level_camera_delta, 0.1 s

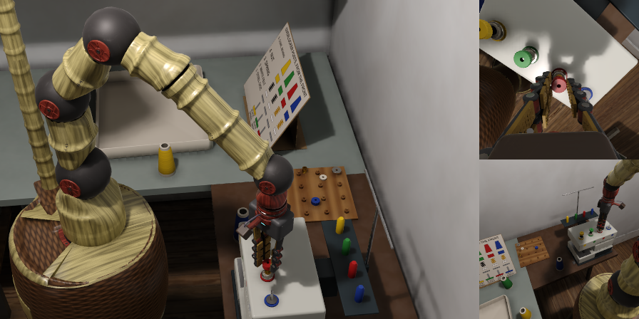R 68 1245 984, -1 100 1, 71 1 -70, 24. Base. Camera 1521, 0 69 73, 100 0 0

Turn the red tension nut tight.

R500500500500560500497 B500500500
